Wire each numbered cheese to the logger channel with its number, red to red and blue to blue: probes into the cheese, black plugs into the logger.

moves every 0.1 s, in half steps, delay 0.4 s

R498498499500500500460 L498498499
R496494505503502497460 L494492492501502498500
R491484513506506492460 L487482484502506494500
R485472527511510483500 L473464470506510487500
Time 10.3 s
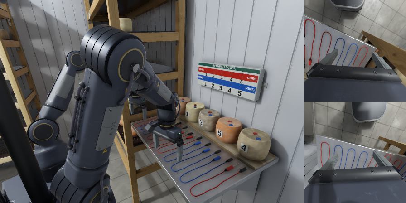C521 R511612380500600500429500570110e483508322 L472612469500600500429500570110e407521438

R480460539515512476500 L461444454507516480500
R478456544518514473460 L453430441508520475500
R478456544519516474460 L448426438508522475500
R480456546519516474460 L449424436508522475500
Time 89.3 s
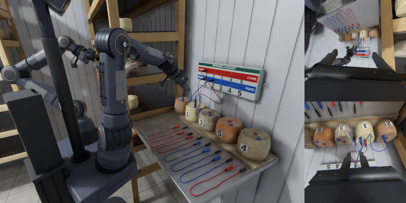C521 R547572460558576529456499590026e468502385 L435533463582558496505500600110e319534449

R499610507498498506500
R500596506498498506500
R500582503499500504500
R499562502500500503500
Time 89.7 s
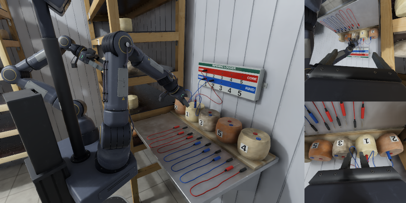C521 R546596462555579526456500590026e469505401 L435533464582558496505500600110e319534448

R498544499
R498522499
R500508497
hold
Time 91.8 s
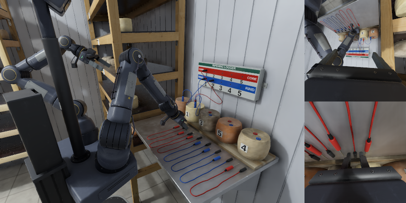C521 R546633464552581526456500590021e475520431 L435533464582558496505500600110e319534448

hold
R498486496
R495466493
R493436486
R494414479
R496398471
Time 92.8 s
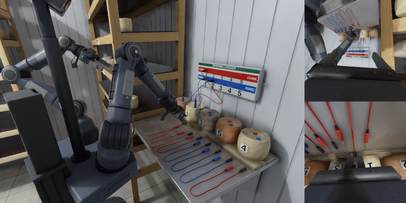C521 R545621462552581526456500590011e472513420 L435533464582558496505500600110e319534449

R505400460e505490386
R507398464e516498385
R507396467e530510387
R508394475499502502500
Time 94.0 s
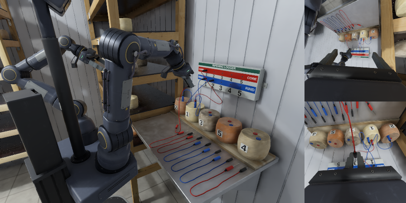C521 R549557446551582525456500590011e476505366 L435533463582558496505500600110e319534448

R572502561
R558508544
R542508528
R531506516
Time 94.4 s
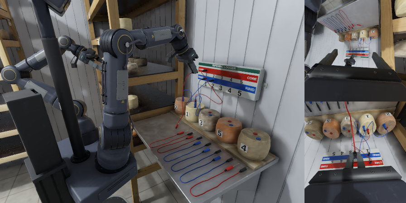C521 R557543458551582525456500590011e472503390 L435533463582557496505500600110e319534448

R527508512
R525510511
R523510509
R522510508
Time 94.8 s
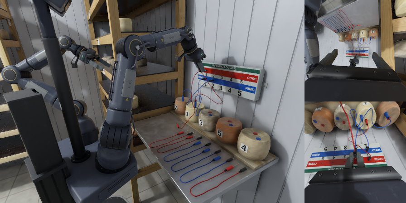C521 R569544469551582525456500590011e479508405 L435533464582558496505500600110e319534448

R519508508
R513506503
hold
hold
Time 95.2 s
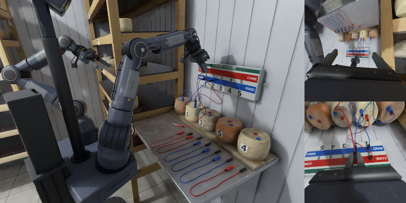C521 R575547472551582525456500590011e483511410 L435533464582558496505500600110e319534448

hold
hold
hold
R506496502
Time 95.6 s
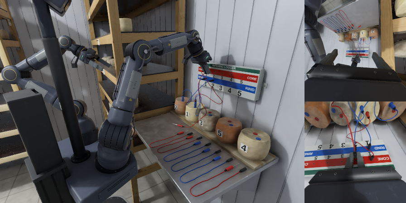C521 R578548473552582525456500590011e486513412 L435533464582558496505500600110e319534448

R513496506
R519498508501498498500
R522498508
R520498507
R518498507
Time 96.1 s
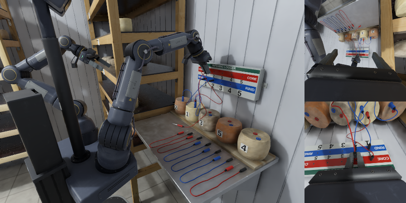C521 R578548473552582525456500590011e486513413 L435533464582558496505500600110e319534448

R518498507
R519498508
R523496509501500496500
R528494510504500493500
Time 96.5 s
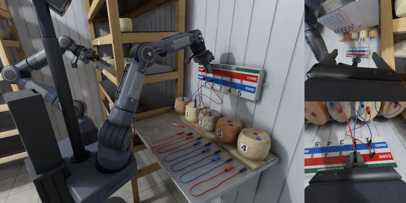C521 R582548475552582526456500590011e490516415 L435533464582558496505500600110e319534448

R532494514505500491500
R537492515506500490500
R535492514
R529494512
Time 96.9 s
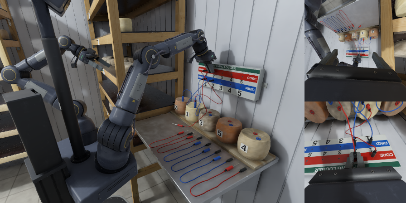C521 R585548476551582525456500590011e494519418 L434533463582557496505500600110e319534448

R507500501501500496500
R491502495500500500500
R488504492
hold
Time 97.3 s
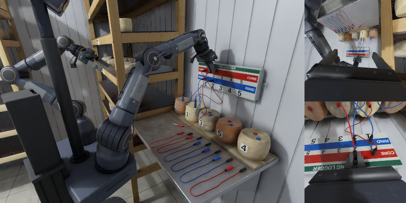C521 R587547478552581526456500590012e496521419 L434532463582557496505500600110e319534448

hold
hold
R490502494497500503510
R490502494496500505508
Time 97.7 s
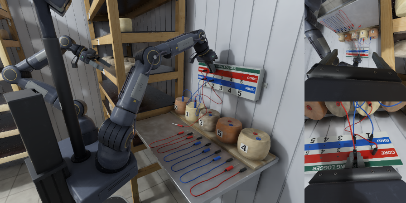C521 R587547478553581526456500590011e494519418 L435533464582558496505500600110e320534449

hold
hold
hold
hold
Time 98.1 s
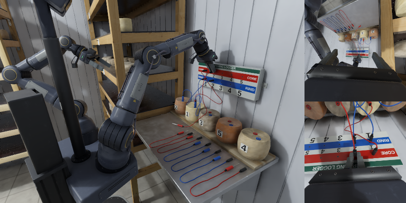C521 R587547478553580527456500590011e494519418 L435533464582558496505500600110e319534448

hold
hold
hold
hold
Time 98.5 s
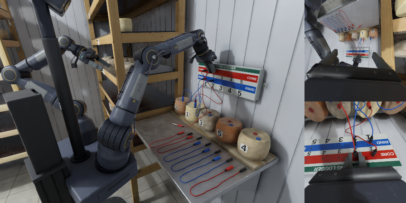C521 R586548477552582525456500590019e494519418 L435533463582558496505500600110e319534448

R492486494
R479472488502502501516
R453464478506508508500
R427466472511516518500
R407486468517526530500e449462462
R397508467522534539500
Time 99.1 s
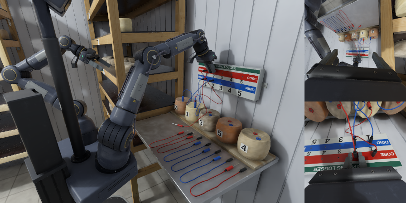C521 R586547477552582525456500590019e494519418 L435533464582558496505500600110e319534448

R392522469523538543500
R391526468525542545500
R398538471524544546500
R409554478521544549500
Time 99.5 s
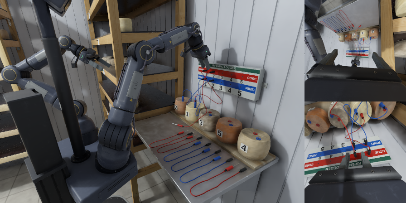C521 R573541472545586526466489594035e486512411 L435533463582558496505500600110e319534448

R431578489515542550500
R462592499509538545500
R482606506505534541500e513508532
R491608511503532537500e518514547
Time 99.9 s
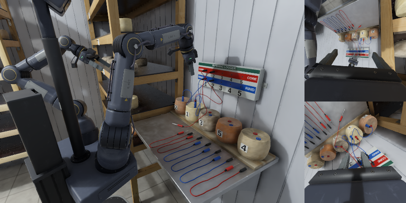C521 R551547466525591532501467594035e477505398 L435533464582558496505500600110e319534449

R495606512501530535500
R498604512503530534500
R498606512503530534500
R497604510503528534500
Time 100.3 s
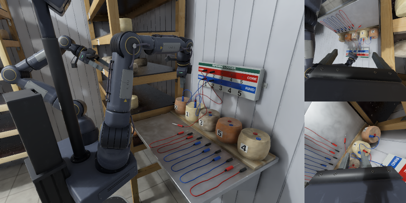C521 R541565466505593535538466586035e477505396 L435533463582558496505500600110e319534448

R497600510503526531500
R498594509502524528500
R498580506502520523500e536534541
R497570503500514518500
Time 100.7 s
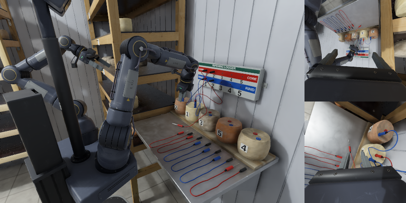C521 R540588468489592537563478574035e483510407 L435533464582558496505500600110e319534448

R497562500500510513500
R497558500499510510500
R498548499499506507500
R498538499499504504500
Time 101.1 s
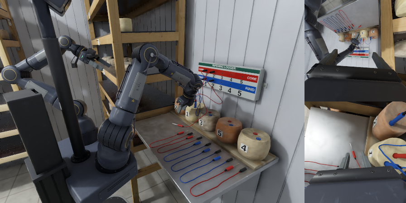C521 R540608470477588541578492562035e492517416 L435533464582558496505500600110e319534448

R498520499500502503500
hold
hold
R498498499
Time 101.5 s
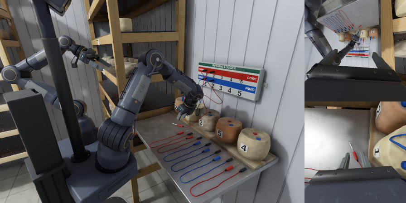C521 R539620471472586542583499556035e498523421 L435533464582558496505500600110e319534448

hold
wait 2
R498500499
hold
hold
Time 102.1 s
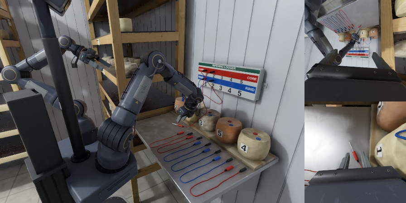C521 R539623471472586543583500556035e499524422 L435533464582558496505500600110e319534448

R498498499
hold
R498504499
R496516499
R496528499498502499500
R496534499
R497534497
R500532497
R498522499
